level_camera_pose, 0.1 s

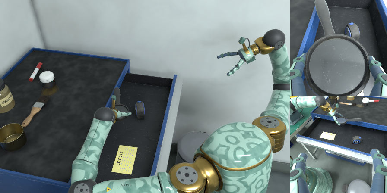R 270 518 745, -86 50 -10, -14 -4 99, 83, tips 0 -50 96, 0 49 97. L -105 720 719, 16 63 76, 98 1 -21, 77, tips 0 44 97, 0 -44 97. Camera 1609, 0 67 75, 100 0 0
R567630436414550490486496599083t500500500i500500500 L474680430516563576598501479077t500500500i500500500

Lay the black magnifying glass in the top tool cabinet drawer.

L478681430517563576597501478062t500459495i500558487
